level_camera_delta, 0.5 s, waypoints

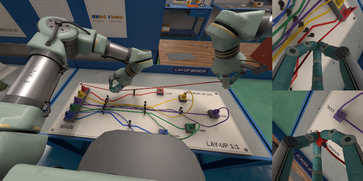R 381 299 307, 56 83 -6, -82 56 8, 10, tips 0 -7 145, 13 7 146, -15 7 146. L -130 416 380, -66 75 1, -72 -64 27, 0, tips 0 6 147, 7 -4 147, -6 -4 148. Base. Camera 1340, 0 75 66, 100 0 0

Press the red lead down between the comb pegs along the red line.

R473500504500501500490t500503498i478495488m521495488 L499557472495502501508t500484492i483510488m519512486 B500500500
